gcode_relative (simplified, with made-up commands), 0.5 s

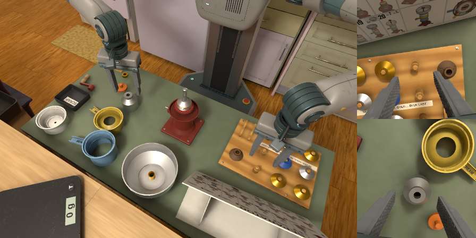R 562 -172 91, 0 0 -100, 35 -94 0, 76. L 571 360 93, 0 0 -100, 0 -100 0, 63. Base. Camera 970 275 716, -51 -28 -82, -50 87 2

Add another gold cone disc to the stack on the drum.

T1 G91 G1 X0.0 Y0.3 Z0.1
T2 G91 G1 X6.3 Y57.1 Z-50.9
